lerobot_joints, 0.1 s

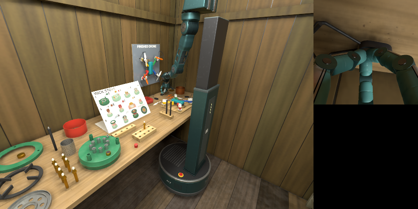R joints 25 16 57 -38 -54 -70, 484 -219 804, 41 0 -91, 30 95 14, 0, tips 0 -7 151, 7 4 153, -7 4 152. Torso joints 822. Base. Camera -511 1040 1352, 60 -69 -40, -75 -66 1
{"j1.pos": 24.8, "j2.pos": 15.6, "j3.pos": 56.8, "j4.pos": -38.0, "j5.pos": -53.9, "j6.pos": -69.7, "grip.pos": 0, "thumb_x.pos": 0.0, "thumb_y.pos": -7.0, "thumb_z.pos": 151.5, "index_x.pos": 6.9, "index_y.pos": 4.0, "index_z.pos": 152.7, "middle_x.pos": -7.1, "middle_y.pos": 4.1, "middle_z.pos": 152.2, "t1.pos": 821.6, "forward.pos": 0.0, "left.pos": 0.0, "turn_left.pos": 0.0}

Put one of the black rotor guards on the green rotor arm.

{"j1.pos": 27.7, "j2.pos": 17.0, "j3.pos": 54.4, "j4.pos": -37.6, "j5.pos": -51.7, "j6.pos": -71.9, "grip.pos": 0, "thumb_x.pos": 0.0, "thumb_y.pos": -4.7, "thumb_z.pos": 150.3, "index_x.pos": 2.6, "index_y.pos": 0.8, "index_z.pos": 150.1, "middle_x.pos": -2.9, "middle_y.pos": 1.0, "middle_z.pos": 149.7, "t1.pos": 821.4, "forward.pos": 0.0, "left.pos": 0.0, "turn_left.pos": 0.0}
